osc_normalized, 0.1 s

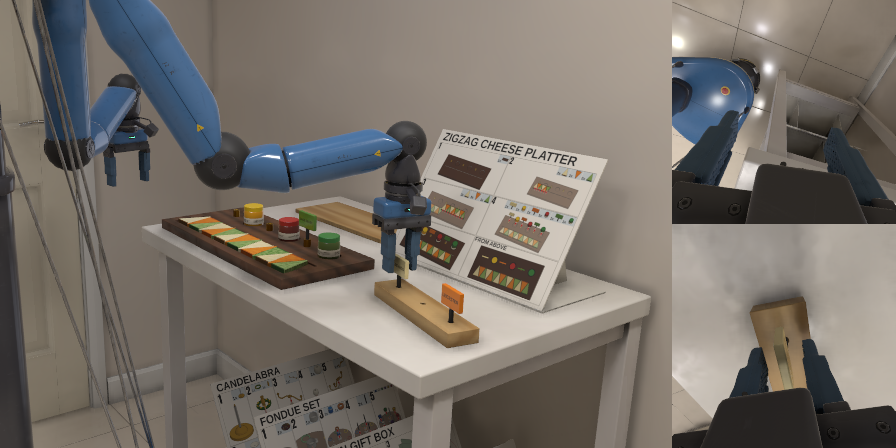R 556 -347 71, 0 0 -100, 100 -6 0, 36. L 252 462 92, 0 0 -100, 94 34 0, 85. Base. Camera -188 -1522 520, 45 86 -26, 89 -46 2

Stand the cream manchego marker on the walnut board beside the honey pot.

[0.000, 0.000, 0.000, 0.000, 0.000, 0.000, 0.87, 0.000, 0.000, 0.000, 0.000, 0.000, 0.000, -0.80, 0.000, 0.000, 0.000]
